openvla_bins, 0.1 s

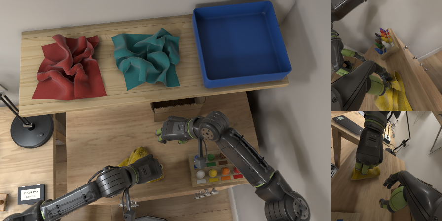R 23 98 964, -1 31 95, -98 -17 5, 36, tips 15 21 124, 24 72 125, 7 72 125, -10 40 66, -21 39 59. L -52 210 974, -5 18 98, -94 31 -11, 0, tips 14 -40 124, 25 -53 126, 6 -56 124, -10 -43 56, -22 -42 51. Base. Camera 1044, 1 -32 -95

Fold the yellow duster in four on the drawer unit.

128 128 128 128 128 128 96 128 128 128 128 128 128 128 128 128 128 128 128 128 128 128 129 128 129 128 128 128 0 128 128 128 128 128 128 128 128 128 128 128 128 128 128 128 128 128 128
